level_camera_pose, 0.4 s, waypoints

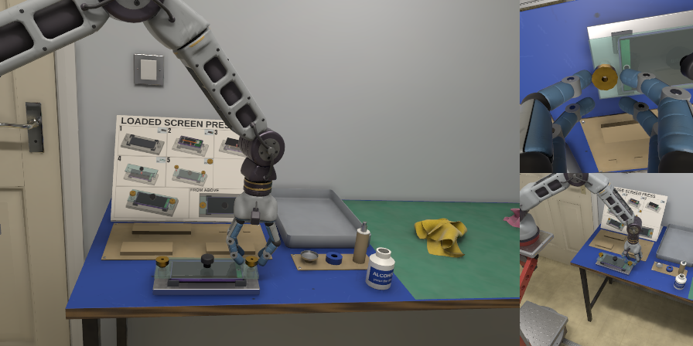R 20 482 904, -1 100 0, -100 -1 -1, 30, tips 18 -23 146, 18 23 147, -18 23 147, -18 -23 147. Base. Camera 540, 2 31 95, 100 -8 0
R505620476499600500400499499030t500500500i500500500m500500500r500500500 B500500500

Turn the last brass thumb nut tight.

R504620476499600500403499477030i500500501
